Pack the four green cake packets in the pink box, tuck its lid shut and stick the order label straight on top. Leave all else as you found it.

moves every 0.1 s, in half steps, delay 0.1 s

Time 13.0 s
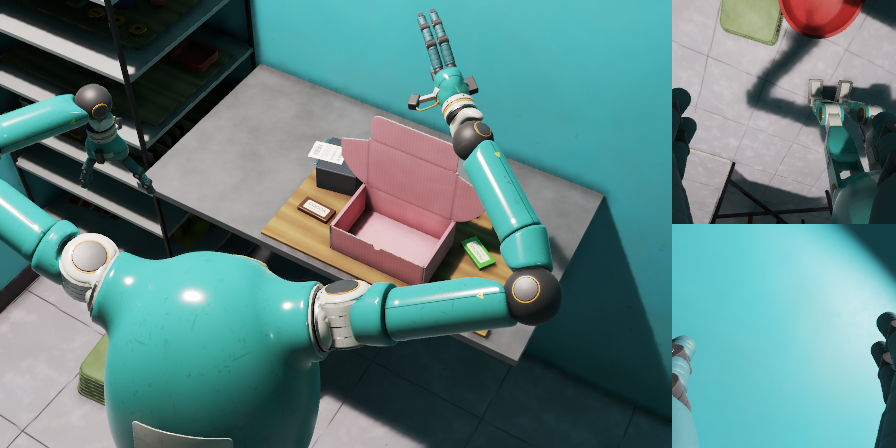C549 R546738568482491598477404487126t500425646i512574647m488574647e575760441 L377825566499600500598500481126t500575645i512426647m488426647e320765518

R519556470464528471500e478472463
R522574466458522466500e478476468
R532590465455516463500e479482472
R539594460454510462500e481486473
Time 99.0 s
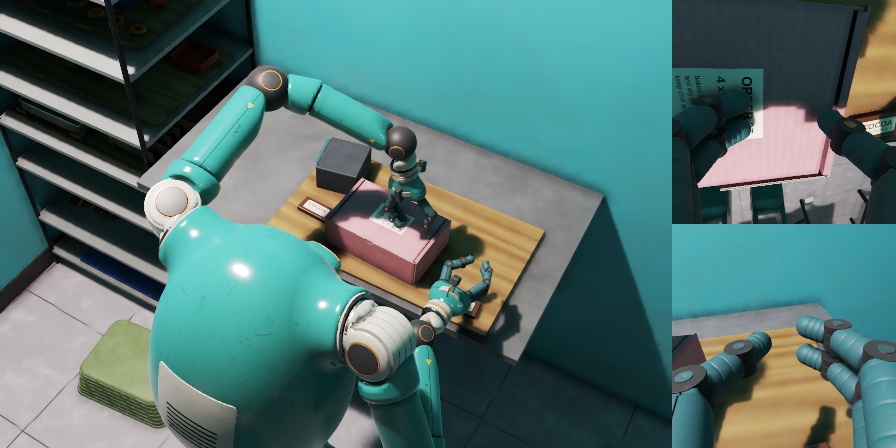C549 R574850529558501581581504442017t500482646i512517647m488517647e538866409 L543854563515598486582480446048t500533646i512469646m488468647e464771581

L494504517488500505500i500499501
L482504519
L471504524499500501500i500496502
L462504527i500494502
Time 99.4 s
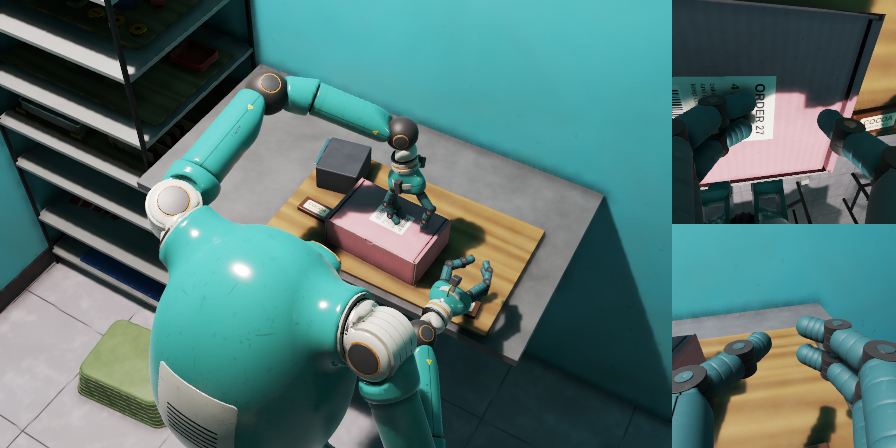C549 R574850529558501581581504442017t500482646i512517647m488517647e539866409 L539854566513597482582479447045t500533646i512473646m488468647e461773583

L461504525i500493502e465490516
L465504524i500491502
L472504520i500490502
L480504513i500490501m500500499
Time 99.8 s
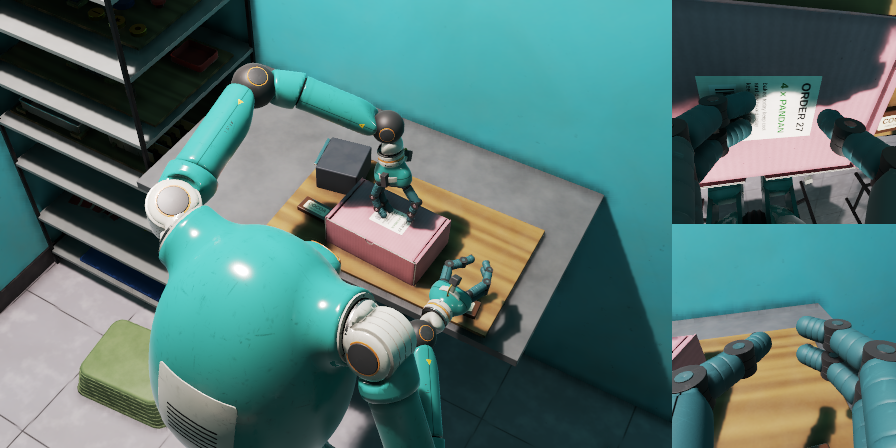C549 R574850529558501581581504442017t500482646i512517647m488517647e539866409 L533854571513597481582479447046t500533646i512472646m488468647e455772586

hold
Li500490502
L497506503i500490501
hold
L497502503i500490501
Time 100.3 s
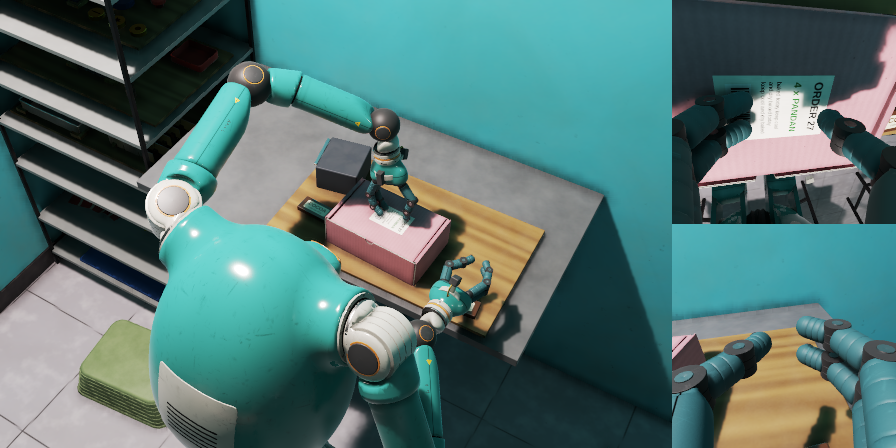C549 R574850529558501581581504442017t500482646i512517647m488517647e538866409 L531854571512597482582479447047t500533646i512470646m488468646e454771586

L493488504i500490502
L487470509i500491502
L465456524i500500501
L439454540i500506499
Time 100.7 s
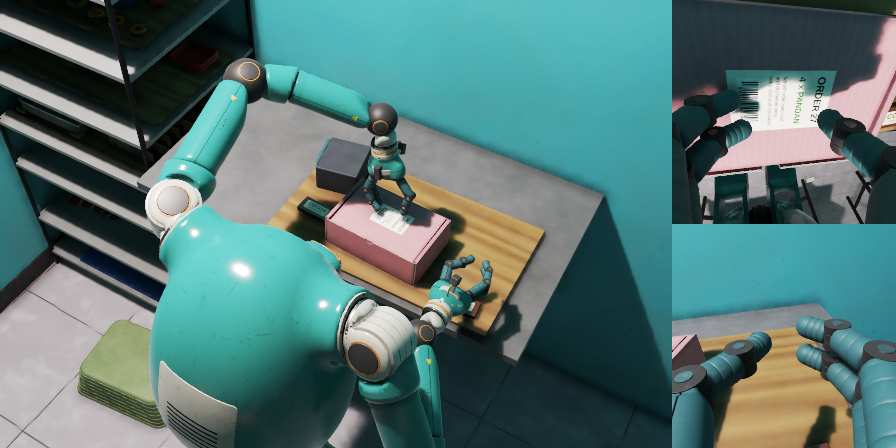C549 R574850529558501581581504442017t500482646i512517647m488517647e539866409 L527848574512598482582480447051t500533646i512461648m488468646e449768588

L424456551i500507499
L420458555i500505499e416476512
L423462552e421478505
L429464547e429484503
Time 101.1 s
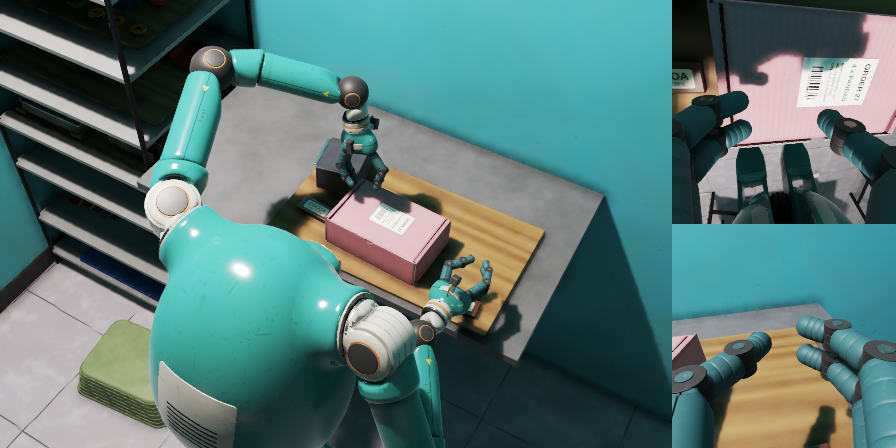C549 R574850529558501581581504442017t500482646i512517647m488517647e539866409 L510839586513597481582479447048t500533646i512467647m488468646e431763590

L446472536
L465486524
L485490511
hold
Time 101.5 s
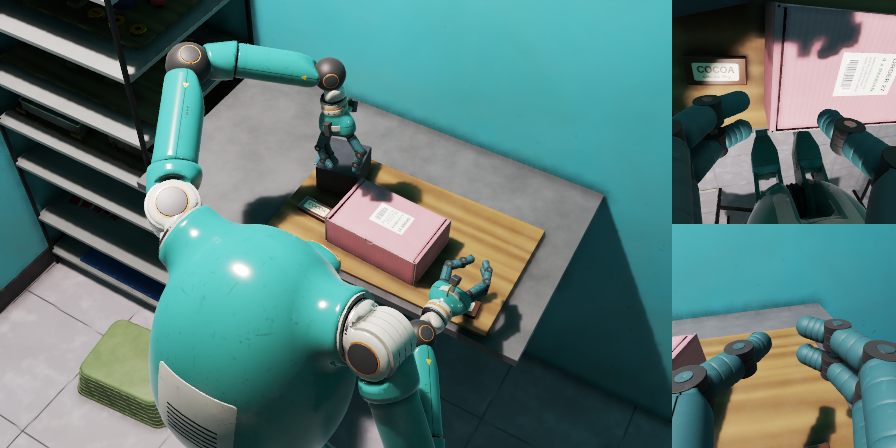C549 R574850529558501581581504442017t500482646i512517647m488517647e539866409 L502834591512597481582479447048t500533646i512467647m488468646e422762591

hold
hold
hold
hold
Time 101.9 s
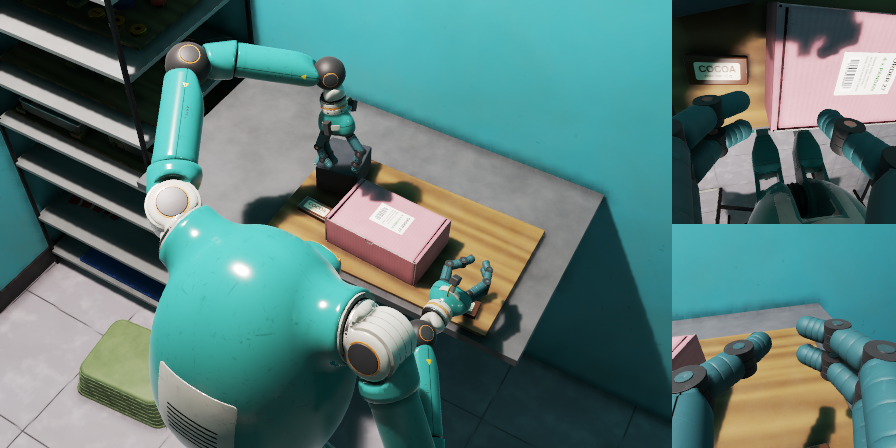C549 R574850529558501581581504442017t500482646i512517647m488517647e539866409 L502834591512597481582479447048t500533646i512468647m488468646e423762591

hold
hold
hold
hold
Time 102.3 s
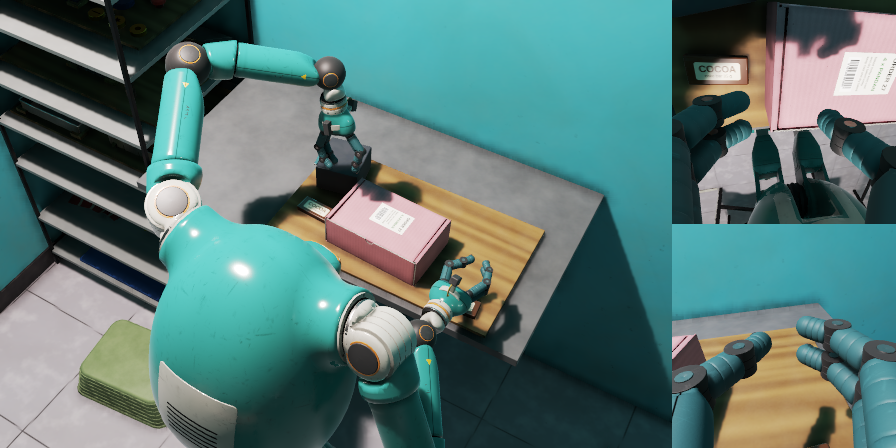C549 R574850529558501581581504442017t500482646i512517647m488517647e539866409 L502834591512597481582480447048t500533646i512468647m488468646e423762591

hold
hold
hold
hold
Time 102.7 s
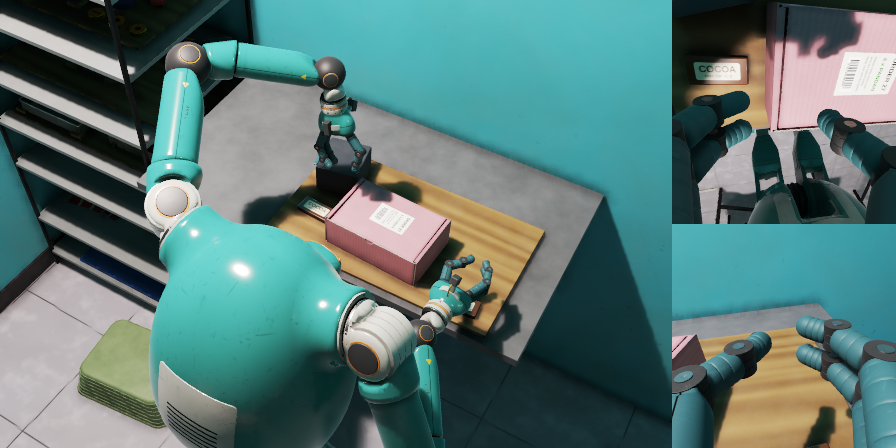C549 R574850529558501581581504442017t500482646i512517647m488517647e539866409 L502834591512597481582480447048t500533646i512468647m488468646e423762591

done
